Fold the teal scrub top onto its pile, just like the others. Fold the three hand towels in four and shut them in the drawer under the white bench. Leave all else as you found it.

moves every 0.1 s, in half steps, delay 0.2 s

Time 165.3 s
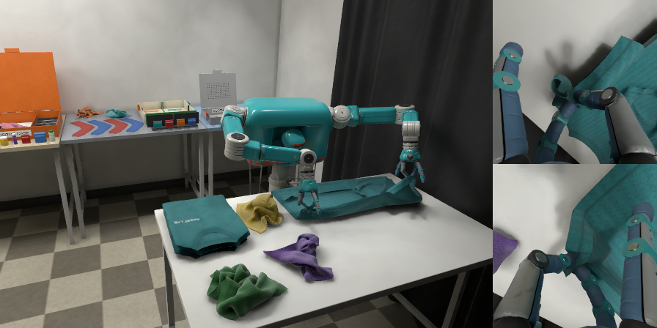C523 R571685581510596474593500536001t500493619i581500620m500507619r425500622e494625598 L685660615509597477407500464001t500507620i575500622m500493619r425500622e702607698

R495496514492500497500 L485492539494500498500
R497498510492500497500 L490494530496500499500
R498498509 L493498522
R498498506497500500500 L496498512498500499500
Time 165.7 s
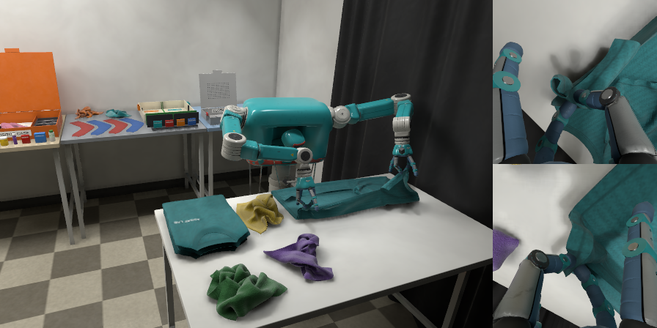C523 R570685584513594467593500536001t500493619i581500620m500507619r425500622e492625598 L682659624511595472407500464001t500507620i575500622m500493619r425500622e700597707

hold
hold
hold
R500496500
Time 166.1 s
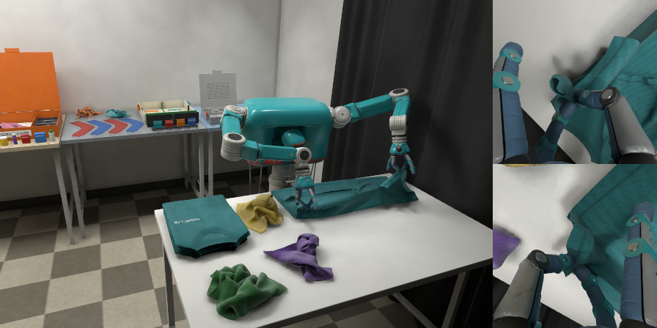C523 R570685585513593465593500536001t500493619i581500620m500507619r425500622e492625598 L681659626512595471407500464001t500507620i575500622m500493619r425500622e699596708

R500496497 L500498497 B499500500
R501498493 L501498493 B496500500
R501498488 L503496490 B494500500
R503496487 L503496487 B492500500
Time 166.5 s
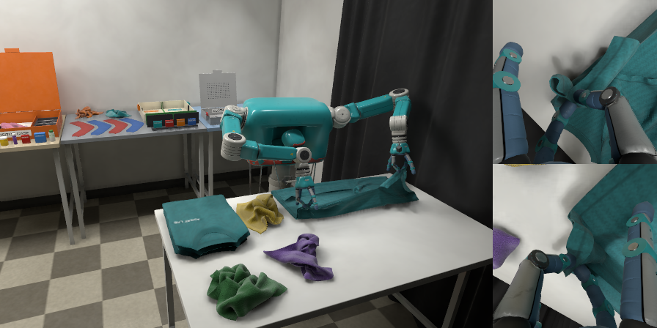C523 R570685585513593465593500536001t500493619i581500620m500507619r425500622e492625599 L681659625511595471407500464001t500507620i575500622m500493619r425500622e700597708

R503496482 L503498480 B490500500
R504498478 L504498478 B488500500
R504498475 L506496476 B487500500
R505496474 L505496474 B486500500
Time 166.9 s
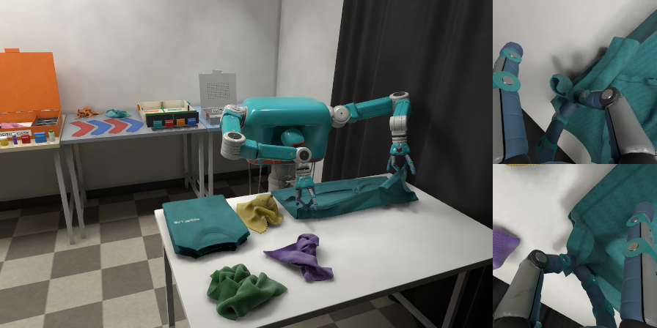C523 R570685585513593465593500536001t500493619i581500620m500507619r425500622e492625603 L681659625511595471407500464001t500507620i575500622m500493619r425500622e700602708

R505496471 L505496471 B485500500
R505498471 L505498471 B484500500
R505496471 L504498472 B484500500
R506496472 L504496472 B484500500
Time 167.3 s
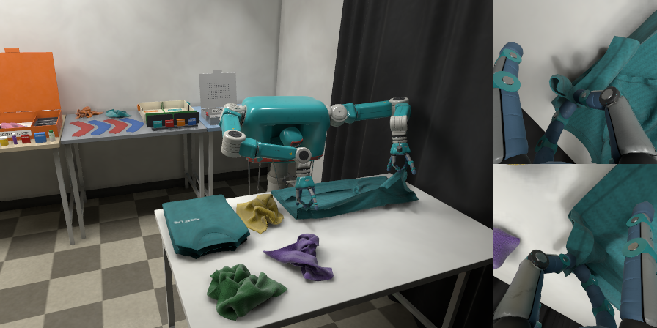C523 R570685584513593465593500536001t500493619i581500620m500507619r425500622e492625609 L681659625511595472407500464001t500507620i575500622m500493619r425500622e700608708

R505498471 L505496471 B485500500
R504498475 L505496474 B486500500
R503496477 L504498475 B487500500
R505496481 L502498481 B489500500
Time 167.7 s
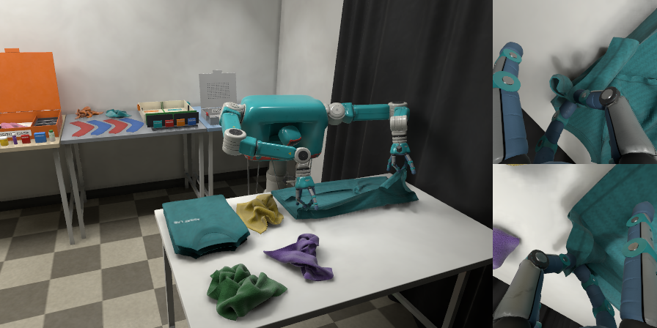C523 R570685585513593466593500536001t500493619i581500620m500507619r425500622e493626616 L681659625511595472407500464001t500507620i575500622m500493619r425500622e699613709

R503498482 L502498484 B491500500
R503498487 L503498487 B492500500
R501498493 L501498493 B495500500
R500496497 L500496497 B497500500
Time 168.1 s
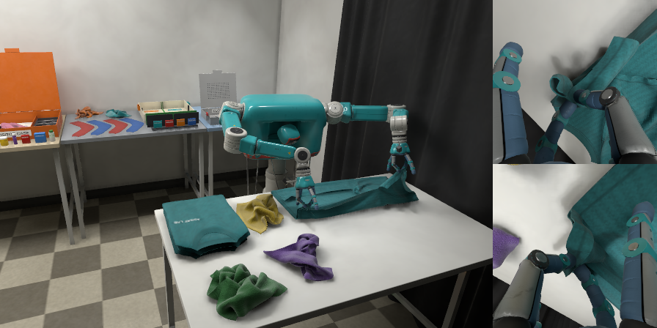C523 R570685585513593466593500536001t500493619i581500620m500507619r425500622e494626620 L681659625511595472407500464001t500507620i575500622m500493619r425500622e698615709

hold
hold
hold
hold
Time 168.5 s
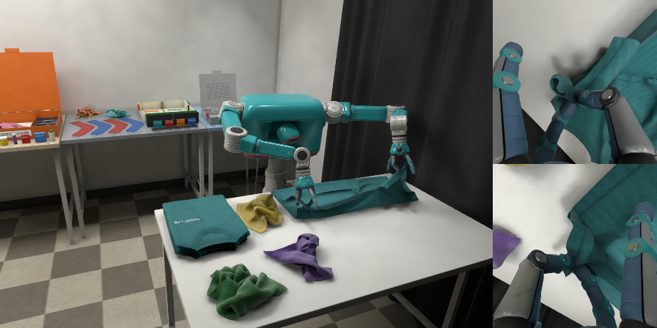C523 R570685585513593465593500536001t500493619i581500620m500507619r425500622e494626621 L681659626511595472407500464001t500507620i575500622m500493619r425500622e698615709

Re500500500 Le500516497
Le500532497
Le498544493
Le496546489
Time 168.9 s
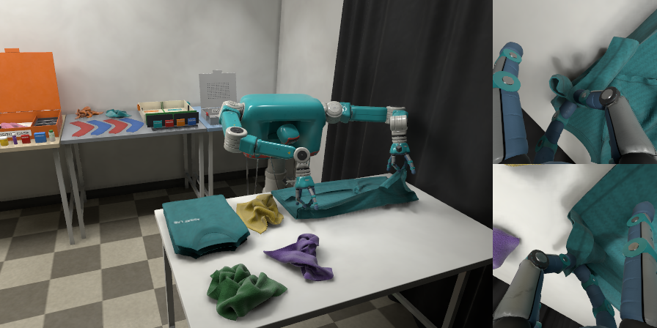C523 R570685585513593465593500536001t500493619i581500620m500507619r425500622e494625621 L681659626511595471407500464001t500507620i575500622m500493619r425500622e698618709

Le494548488
Le493548489
L499496504e493538492
R499498504498500499500 L496498512498500499500
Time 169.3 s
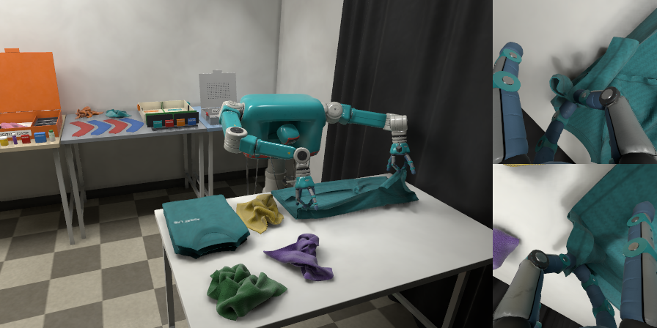C523 R570685585513593465593500536001t500493619i581500620m500507619r425500622e494626621 L681659626511595472407500464001t500507620i575500622m500493619r425500622e697629707

R498498506496500499500 L491500521494500498500
R495498509494500498500 L488500531492500497500
R496498512494500498500 L487504540492500497500
R496500512492500497500 L486508545490500497500
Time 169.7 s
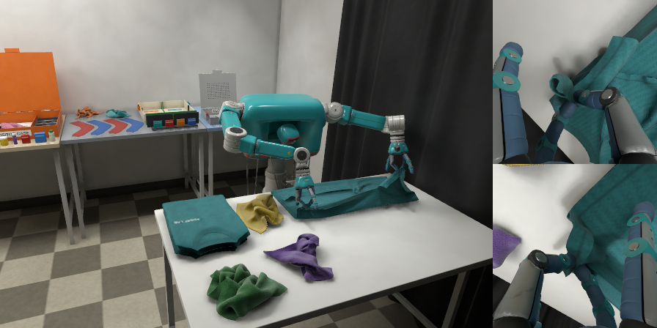C523 R570685586514592463593500536001t500493619i581500620m500507619r425500622e492626621 L680659629513594468407500464001t500507620i575500622m500493619r425500622e697630711

R496500512492500497500 L483512548490500497500
R497500513492498497500 L482514549490500497500
R496500512492498497500 L483516545490500497500
R494500511494500498500 L483520545490500497500
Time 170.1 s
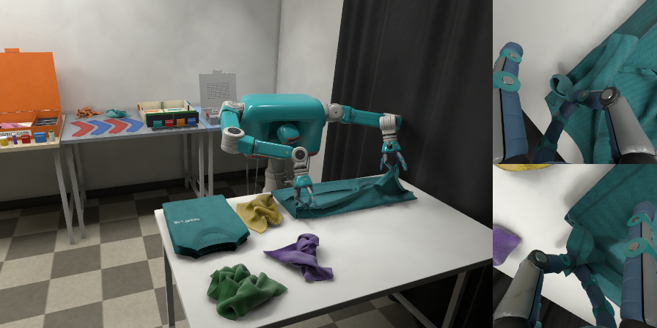C523 R569686588516589458593500537001t500493619i581500620m500507619r425500622e490626621 L676662639515591461407500464001t500507620i575500622m500493619r425500622e699629723

R496502512496500499500 L484524543491500495500
R496502512497500498500 L484528541492500497500e494524546
R503494502500500500500 L500496503500500500500
hold
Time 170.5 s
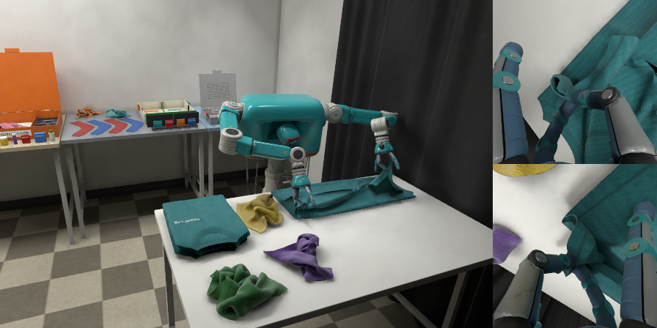C523 R568687590518588455593500537001t500493619i581500620m500507619r425500622e488627621 L674665644517589457407500464001t500507620i575500622m500493619r425500622e699629731

hold
L499498504
hold
hold
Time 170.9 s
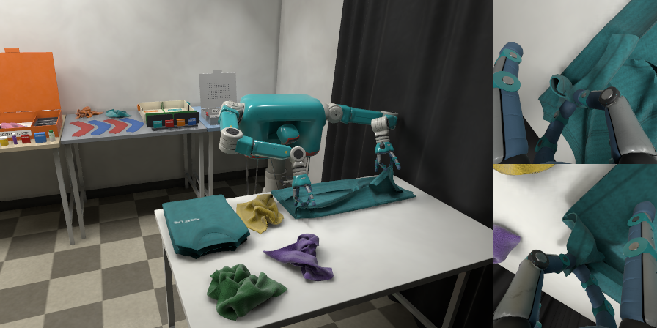C523 R568686589517588456593500537001t500493619i582500620m500507619r425500622e489627621 L674665644517589457407500464001t500507620i575500622m500493619r425500622e699629731

hold
hold
hold
hold
L500498503
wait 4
Le496522495
Le492554491
L500496500e487576487
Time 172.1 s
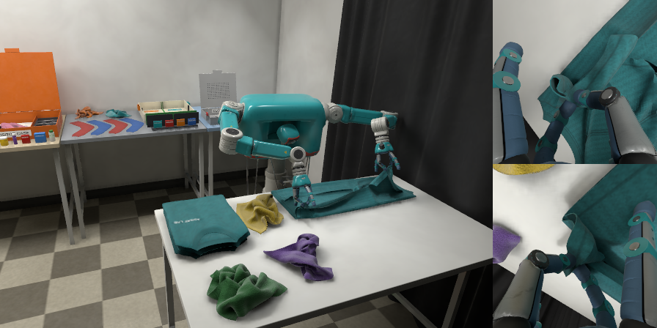C523 R568686589517588456593500537001t500493619i582500620m500507619r425500622e489627621 L674665645517589457407500464001t500507620i575500622m500493619r425500622e699630731

L500496500e481580482
Le476580479
R499498502 L499498502498500499500e472578478
Le467574474
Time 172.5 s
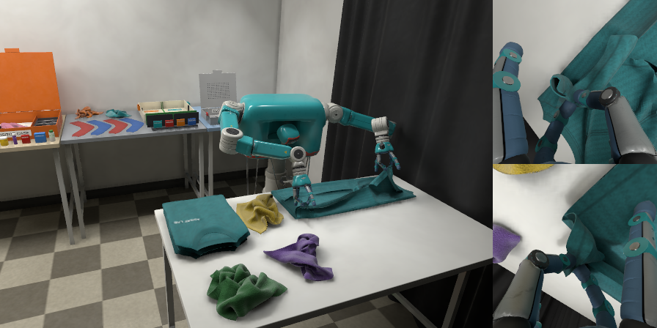C523 R569686589517588456593500537001t500493619i582500619m500507619r425500622e489627621 L674665645516589457407500464001t500507620i575500622m500493619r425500622e695647727

L500496500e465568470
Le462564468
Le464552472
hold
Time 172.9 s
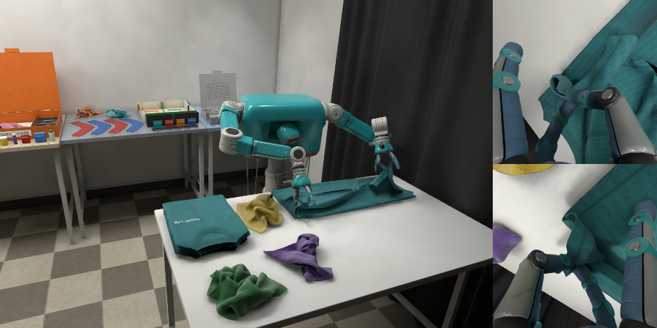C523 R568686589517588456593500537001t500493619i582500619m500507619r425500622e489627621 L674665645516589457407500464001t500507620i575500622m500493619r425500622e687662721

hold
hold
hold
R499498502 L499500504
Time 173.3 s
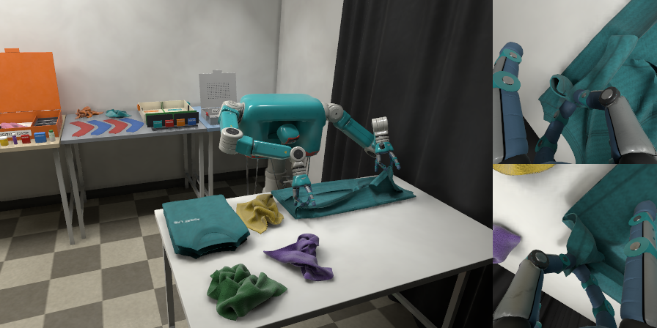C523 R568686589517588456593500537001t500493619i582500619m500507619r425500622e489627621 L674665645517589457407500464001t500507620i575500622m500493619r425500622e685665719

R499498504 L498506509e505496514
R497500508498500499500 L495510514502500501500e508492522
R495502509 L492514517e509492527
R496504512497500500500 L492518519502500501500e509488535
R495504514497500500500 L494524521e509484540
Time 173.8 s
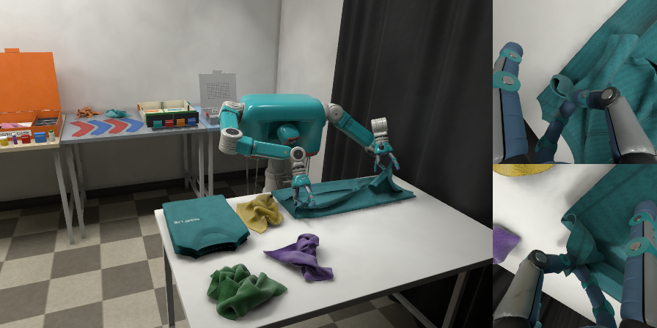C523 R568686590518588455593500537001t500493619i583500619m500507619r425500622e488628621 L673667646516589457407500464001t500507620i575500622m500493619r425500622e686664723

R496502512 L494520518502500501500e509484535
R495504509498500499500 L494516518e506488528
R497502508 L495512514e506490522
R498500506 L497510510e505488516
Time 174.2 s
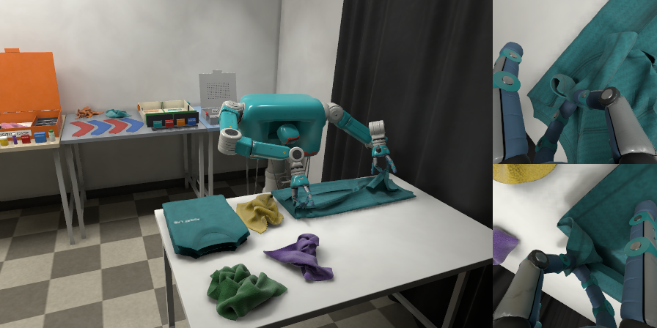C523 R567688593518587454593500537001t500493619i583500619m500507619r425500622e487628621 L672672650516590458407500464001t500507620i575500622m500493619r425500622e688661731

Le504490508
R499498502
hold
hold
